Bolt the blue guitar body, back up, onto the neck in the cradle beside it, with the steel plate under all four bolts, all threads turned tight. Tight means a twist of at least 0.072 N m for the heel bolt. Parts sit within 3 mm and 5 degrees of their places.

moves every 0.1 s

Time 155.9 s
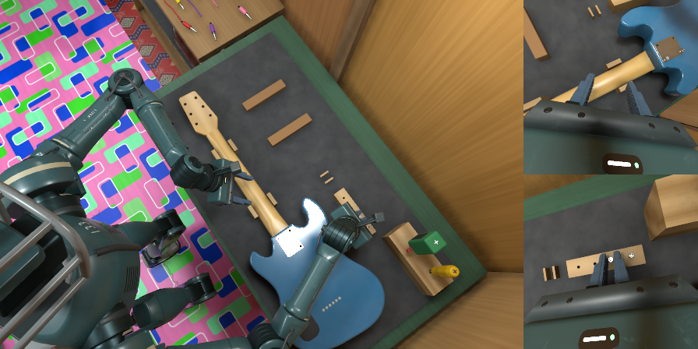C576 R573770284547582533557500418012e507734204 L495756300564576496495499400056e415728361

hold
R500500500500500500497
hold
hold
hold
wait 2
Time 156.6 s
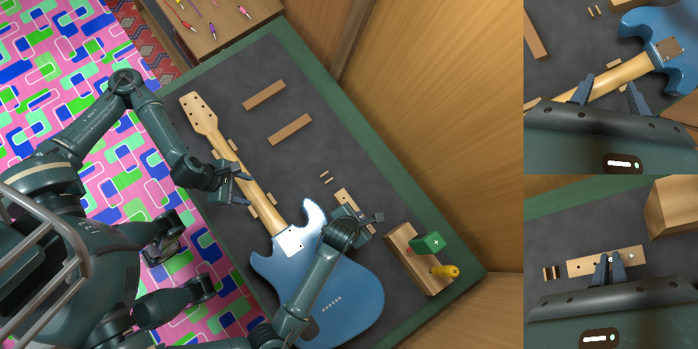C576 R573770284547582533557500418008e507734204 L495756300564576496495499400056e415728361

R500494500
R500487500
R500480500
R499477499
R493469496
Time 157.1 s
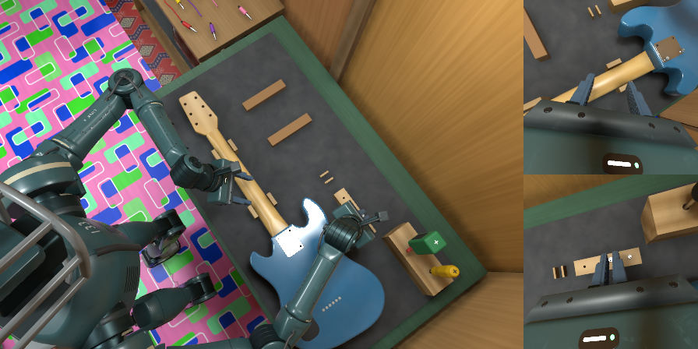C576 R573762284547582533557500418008e508731204 L495756300564576496495499400056e415728361

R484465490
R472467484
R462476480
R455487479
R451496479
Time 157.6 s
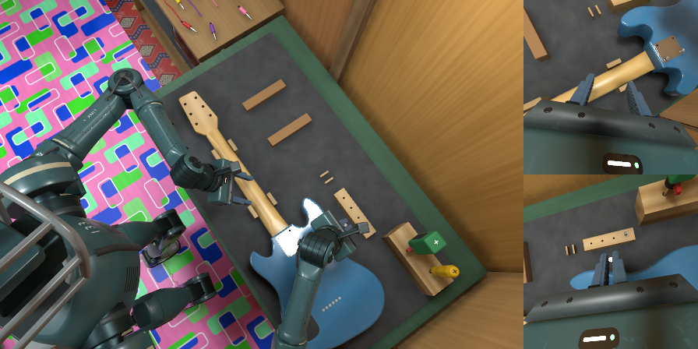C576 R555748275548582533557500418008e509729191 L495756300564576496495499400056e415728361

R450500480
R451502480
R457504482
R465506484
R474508487
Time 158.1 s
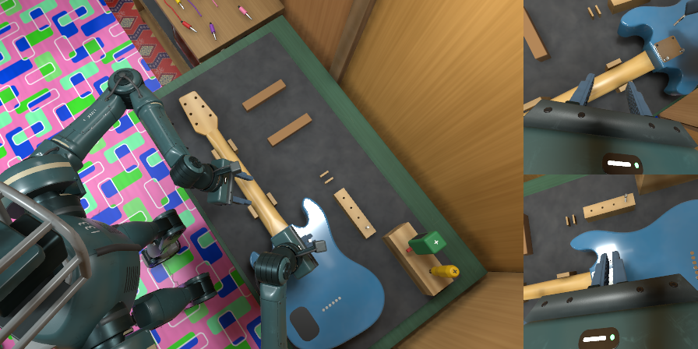C576 R533749265548582533557500418008e506731178 L495756300564576496495499400056e415728361

R482509490
R491506494
hold
hold
hold
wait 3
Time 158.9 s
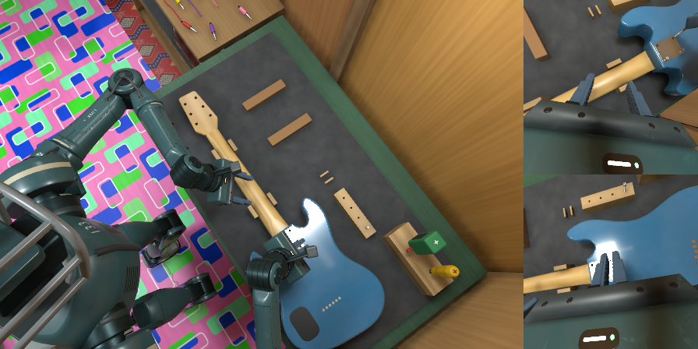C576 R530751263547582533557500418008e505732175 L495756300564576496495499400056e415728361

R499502501
R498503501
R499503500
R501503499
R502503499
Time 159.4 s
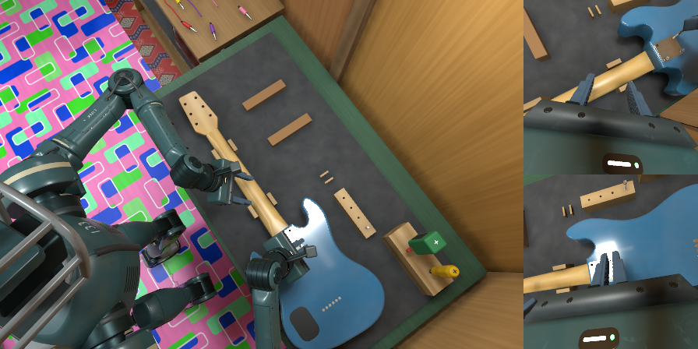C576 R530753263547582533557500418008e505733174 L495756300564576496495499400056e415728361

R501504500
R500504500
R500503500
R500502500
hold
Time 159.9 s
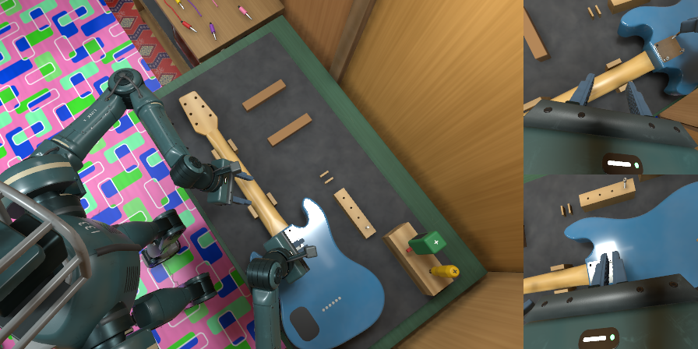C576 R530754263547582533557500418008e504734174 L495756300564576496495499400056e415728361

hold
hold
R500505500
R500510500
R500514500
R499513500
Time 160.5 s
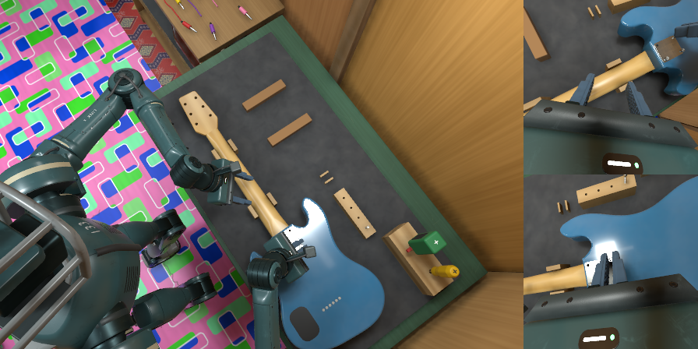C576 R530758263547582533557500418008e504735173 L495756300564576496495499400056e415728361

R500509499
hold
R500500500
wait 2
R500500500500500500516
hold
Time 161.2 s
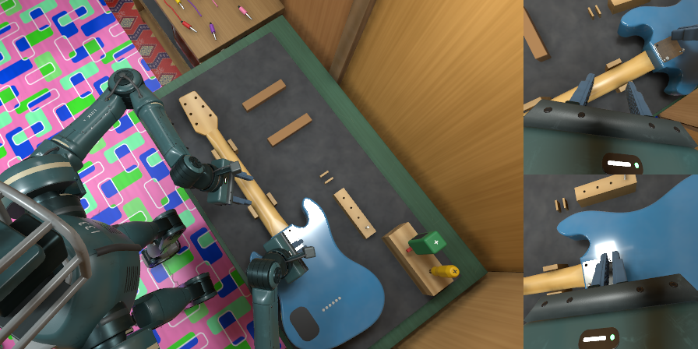C576 R530760263547582533557500418009e503736173 L495756300564576496495499400056e415728361

hold
hold
hold
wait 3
R503490501
R508482502e505489503
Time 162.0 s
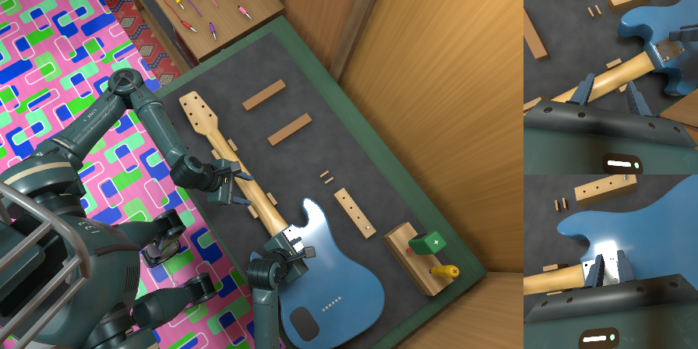C576 R530759263547582532557500418024e503735173 L495756300564576496495499400056e415728361

R526485505
R544495508
R555501510
R556502511
R555504511
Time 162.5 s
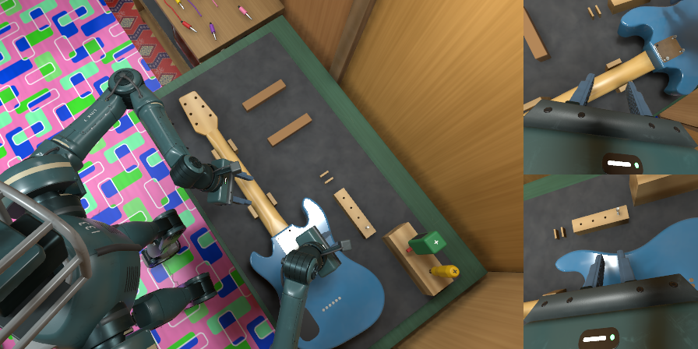C576 R552755267547582532557500418024e506732180 L495756300564576496495499400056e415728361

R554507513
R551515516
R545522518
R532524516
R520519512
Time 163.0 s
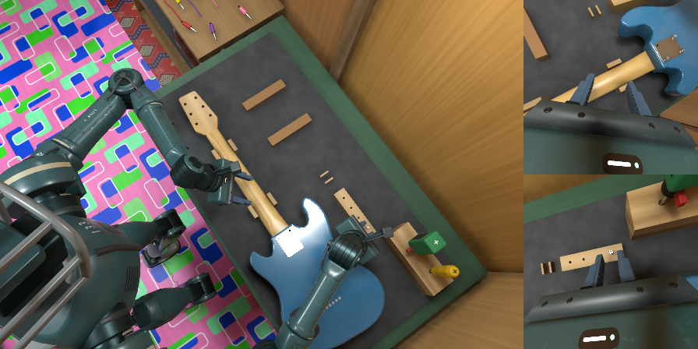C576 R576764275546583532557500418024e508732197 L495756300564576496495499400056e415728361

R510510507
hold
hold
hold
R500501500
hold
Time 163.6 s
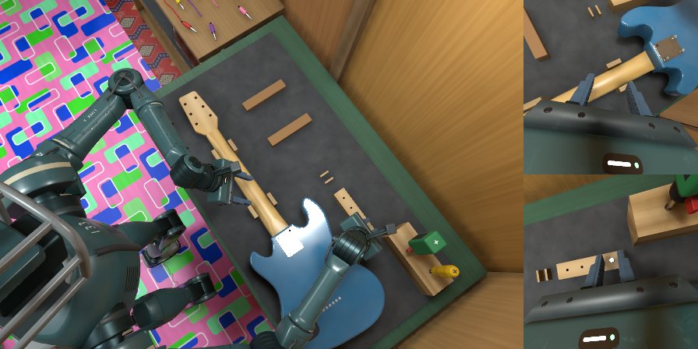C576 R578766277547582533557500418024e508732200 L495756300564576496495499400056e415728361

hold
hold
R500504500
R500508500
R500509500
R500508500
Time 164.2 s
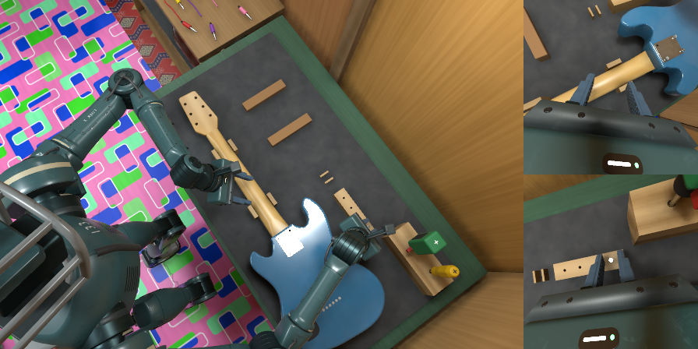C576 R579769277547582533557500418024e507733200 L495756300564576496495499400056e415728361

hold
hold
hold
R500500500500500500496
hold
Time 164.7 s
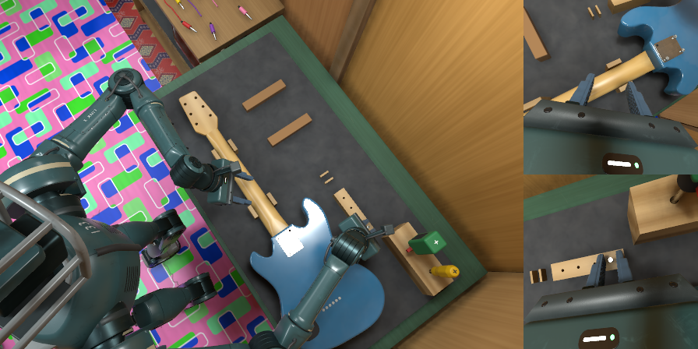C576 R579770277547582533557500418020e507734200 L495756300564576496495499400056e415728361

R500500500500500500496
hold
R500500500500500500496
hold
R500500500500500500497
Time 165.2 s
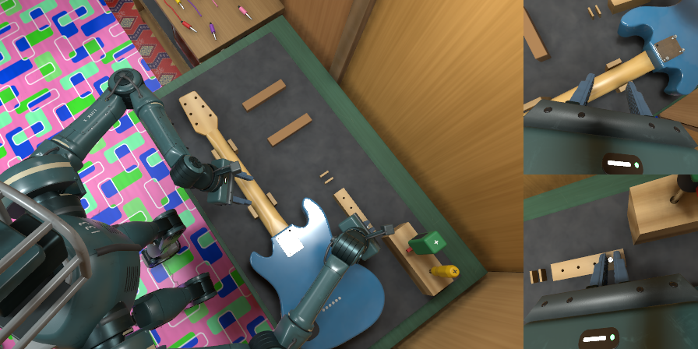C576 R579770277547582533557500418009e507734200 L495756300564576496495499400056e415728361

hold
R500500500500500500497
hold
hold
hold
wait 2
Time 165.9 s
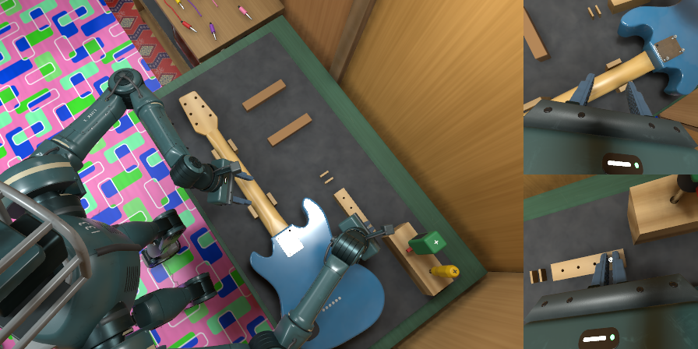C576 R579770277547582533557500418008e507734200 L495756300564576496495499400056e415728361

hold
R500494500
R500487500
R500480500
R498477499
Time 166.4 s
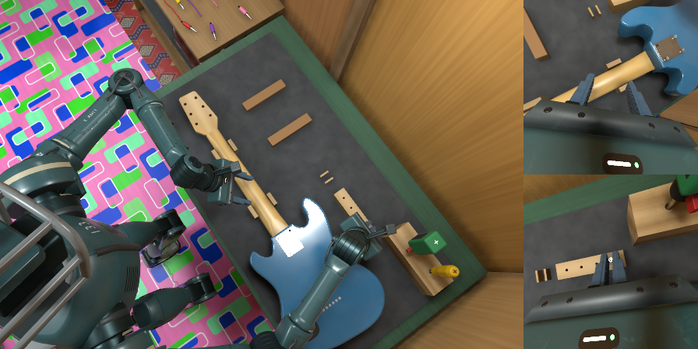C576 R578765277547582533557500418008e508732200 L495756300564576496495499400056e415728361

R493469496
R485465491
R472467490
R461476492
R453487498
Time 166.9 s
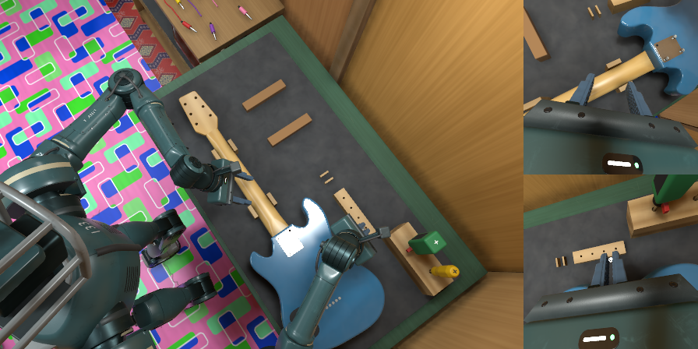C576 R570751274547582533557500418008e509727192 L495756300564576496495499400056e415728361

R449496503
R448501506
R448501506
R447501506
R448502506
